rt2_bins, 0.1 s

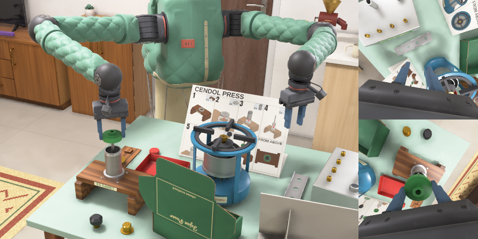R 823 -520 254, 0 0 -100, -5 -100 0, 64. L 984 68 301, 0 0 -100, 19 -98 0, 42. Base. Camera 2159 -685 992, -85 26 -45, 28 96 1

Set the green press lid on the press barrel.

0 128 128 120 128 128 128 129 128 128 128 128 128 128 157 128 128 128
